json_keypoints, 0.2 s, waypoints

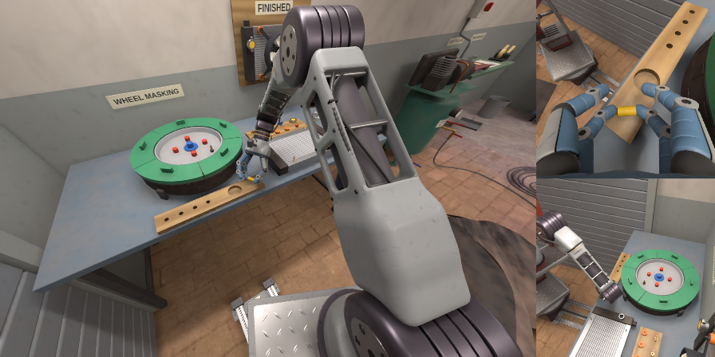R 787 195 58, -58 34 -74, 50 86 0, 44, tips 18 -30 146, 18 30 147, -18 20 148, -18 -21 149. Base. Camera 303 181 551, 69 -8 -72, -11 -99 0
{"arm": {"points": [857.0, 154.0, 145.9, 770.7, 167.4, 57.6, 802.9, 222.6, 57.7], "thumb": [18.4, -29.8, 146.4], "index": [18.4, 30.0, 146.8], "middle": [-18.4, 20.4, 148.0], "ring": [-18.4, -21.3, 148.6]}, "base": [0.0, 0.0, 0.000]}

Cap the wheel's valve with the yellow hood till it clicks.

{"arm": {"points": [858.0, 159.8, 142.2, 771.5, 170.8, 53.8, 802.0, 226.6, 53.8], "thumb": [18.4, -29.1, 146.8], "index": [18.4, 30.2, 146.7], "middle": [-18.4, 13.3, 146.3], "ring": [-18.4, -14.4, 146.6]}, "base": [0.1, 0.1, -0.001]}
